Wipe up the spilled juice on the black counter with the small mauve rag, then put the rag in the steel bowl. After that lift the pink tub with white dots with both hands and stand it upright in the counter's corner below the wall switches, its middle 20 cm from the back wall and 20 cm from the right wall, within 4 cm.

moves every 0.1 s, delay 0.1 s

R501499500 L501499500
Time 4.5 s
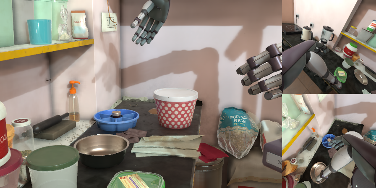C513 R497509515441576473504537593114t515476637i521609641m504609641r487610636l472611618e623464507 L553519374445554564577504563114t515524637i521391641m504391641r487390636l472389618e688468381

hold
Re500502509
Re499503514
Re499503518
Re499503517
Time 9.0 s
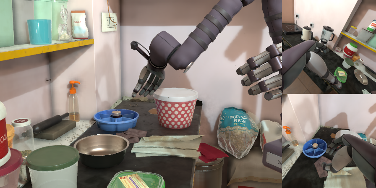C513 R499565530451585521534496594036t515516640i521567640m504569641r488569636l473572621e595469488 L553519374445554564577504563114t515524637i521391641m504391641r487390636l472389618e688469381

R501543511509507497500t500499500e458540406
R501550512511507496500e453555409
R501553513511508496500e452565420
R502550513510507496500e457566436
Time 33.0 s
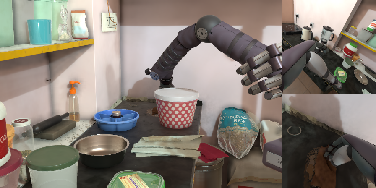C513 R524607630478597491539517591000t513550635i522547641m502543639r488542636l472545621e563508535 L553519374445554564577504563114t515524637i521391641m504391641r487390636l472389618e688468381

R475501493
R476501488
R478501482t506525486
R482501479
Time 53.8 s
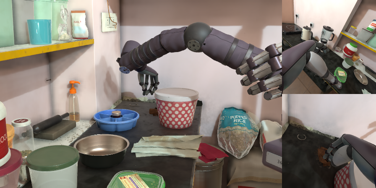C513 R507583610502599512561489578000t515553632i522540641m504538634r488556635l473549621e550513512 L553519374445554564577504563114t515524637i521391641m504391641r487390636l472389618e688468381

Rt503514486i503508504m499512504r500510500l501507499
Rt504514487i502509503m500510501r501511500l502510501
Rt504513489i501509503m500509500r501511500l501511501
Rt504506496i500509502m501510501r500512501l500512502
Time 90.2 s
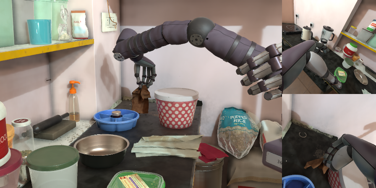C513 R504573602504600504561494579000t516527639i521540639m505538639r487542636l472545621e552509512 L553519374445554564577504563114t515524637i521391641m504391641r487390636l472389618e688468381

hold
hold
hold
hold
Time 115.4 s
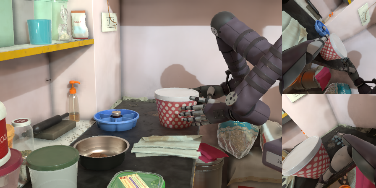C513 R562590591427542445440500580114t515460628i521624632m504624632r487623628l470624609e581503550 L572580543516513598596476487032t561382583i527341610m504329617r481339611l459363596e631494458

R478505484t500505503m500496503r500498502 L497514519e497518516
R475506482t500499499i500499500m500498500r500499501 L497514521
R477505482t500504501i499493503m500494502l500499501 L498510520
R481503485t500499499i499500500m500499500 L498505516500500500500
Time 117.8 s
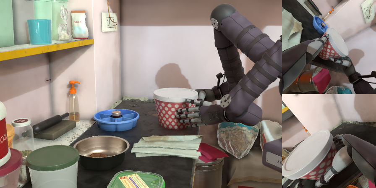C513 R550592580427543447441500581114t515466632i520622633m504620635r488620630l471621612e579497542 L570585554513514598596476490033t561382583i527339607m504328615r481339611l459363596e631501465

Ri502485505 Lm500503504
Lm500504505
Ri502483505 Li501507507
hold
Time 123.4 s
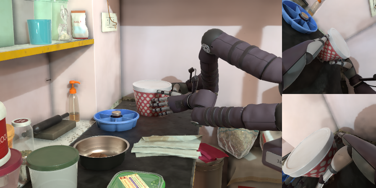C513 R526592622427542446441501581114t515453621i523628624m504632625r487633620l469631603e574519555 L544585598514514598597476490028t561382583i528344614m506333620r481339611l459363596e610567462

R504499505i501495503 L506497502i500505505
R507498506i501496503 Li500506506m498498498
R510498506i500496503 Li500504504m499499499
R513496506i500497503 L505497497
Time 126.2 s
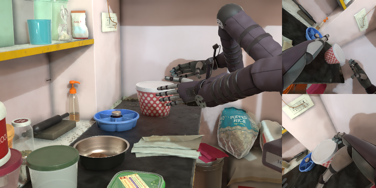C513 R552563614428542445440500580114t515452621i521633625m504632624r487633620l469632601e586496548 L550562554517513598596476487031t561382583i527341610m504329617r481339611l459363596e595525415

R500503502500503500500t500506505i500490508m500490508r500491508l501490509
R499509505500506500500t500511509i500487510m500488510r500488510l502488510
R497518510500512500500m500489508r500489509l501494505
R496526514500517500500t500507505l500498502
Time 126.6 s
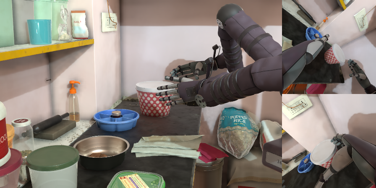C513 R552566616425542449444500583114t515462629i521621634m504621634r487622629l471619613e585497548 L550562554517513598596476487031t561382583i527341610m504329617r481339611l459363596e595525415

R494534516500521500500t500503503m500498501
R492540514500523500500t500497498i500497501m500498501
R490546508500523500500t500506502i500491503m500495502
R488550502500522500500t500501500i500501500m500500501
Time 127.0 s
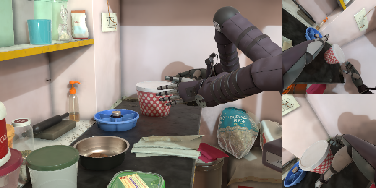C513 R549577622415542467464500593114t515463630i521616636m504618635r488620630l471621612e581500548 L550562554517513598596476487031t561382583i527341610m504329617r481339611l459363596e595525415

R485545497500518500500t500507503i500498500m500499500
R480536494500514500500t500498499i500505498m500503499
R475523492500509500500t500498499e481510490
R471513491t500497499
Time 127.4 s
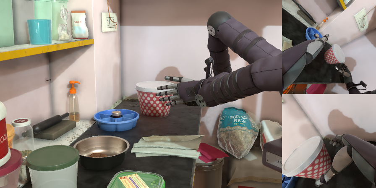C513 R543590622411542482480500598114t515466632i521618635m504619635r488620630l471621612e576504546 L550562554517513598596476487031t561382583i527341610m504329617r481339611l459363596e595525415

R470506492t501499500
R470502494t500499500
R474501498
R477500500t499500500
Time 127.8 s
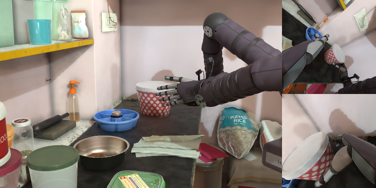C513 R533592620411542484482500598114t515465632i521619635m504620635r488620630l471621612e572504543 L550562554517513598596476487031t561382583i527341610m504329617r481339611l459363596e595525415

R481499503
R483499504
R484499506
R485499506
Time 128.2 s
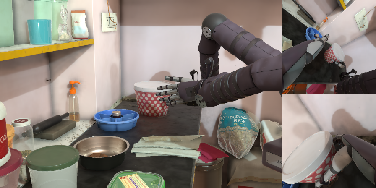C513 R527592622411542484482500598114t515465632i521619635m504620635r488620630l471621612e571505542 L550562554517513598596476487031t561382583i527341610m504329617r481339611l459363596e595525415

R487499506
R490499505
R497499504
R506498504
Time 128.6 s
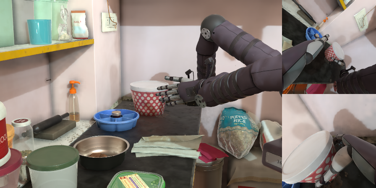C513 R523592623411542483482500598114t515465632i521619635m504620635r488620630l471621612e570506542 L550562554517513598596476487031t561382583i527341610m504329617r481339611l459363596e595525415

R518497505
R528495505
R536487504
R541477503e514485503
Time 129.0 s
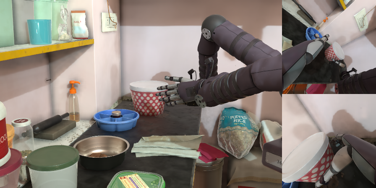C513 R530591625411542484482500598114t515465632i521619635m504620635r488620630l471621612e572506544 L550562554517513598596476487031t561382583i527341610m504329617r481339611l459363596e595525415

R544464500e520475498
R546454498
R546449497
R544449497
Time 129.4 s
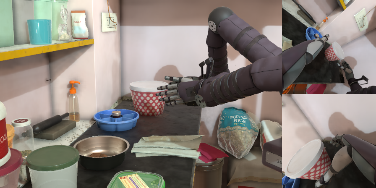C513 R543579625411542484483500598114t515465632i521619635m504620635r488620630l471621612e580496543 L550562554517513598596476487031t561382583i527341610m504329617r481339611l459363596e595525415

R536457497
R527468498
R516481498
R509490499
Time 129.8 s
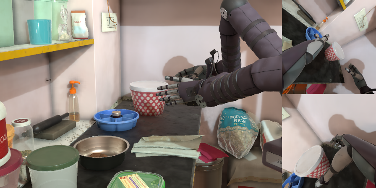C513 R553568624411542484483500598114t515465632i521619635m504620635r488620630l471621612e588488540 L550562554517513598596476487031t561382583i527341610m504329617r481339611l459363596e595525415

R504496499
hold
hold
hold
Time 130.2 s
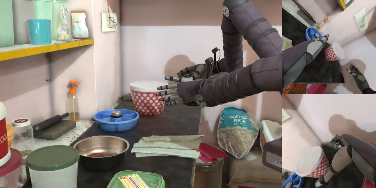C513 R554567624411542484482500598114t515465632i521619635m504620635r488620630l471621612e589487539 L550562554517513598596476487031t561382583i527341610m504329617r481339611l459363596e595525415

hold
hold
hold
hold
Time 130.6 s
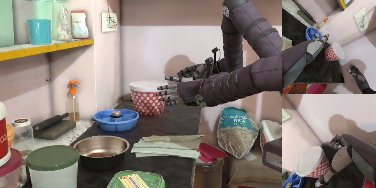C513 R554567624411542484482500598114t515465632i521619635m504620635r488620630l471621612e589487539 L550562554517513598596476487031t561382583i527341610m504329617r481339611l459363596e595525415

hold
hold
hold
hold
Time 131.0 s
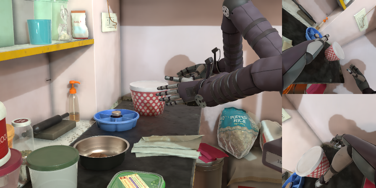C513 R554567624411542484482500598114t515465632i521619635m504620635r488620630l471621612e589487539 L550562554517513598596476487031t561382583i527341610m504329617r481339611l459363596e595525415

hold
hold
hold
hold
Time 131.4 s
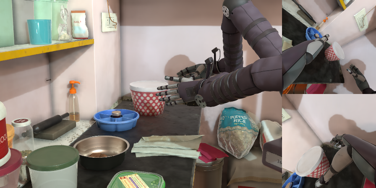C513 R554567624411542484482500598114t515465632i521619635m504620635r488620630l471621612e589487539 L550562554517513598596476487031t561382583i527341610m504329617r481339611l459363596e595525415

done
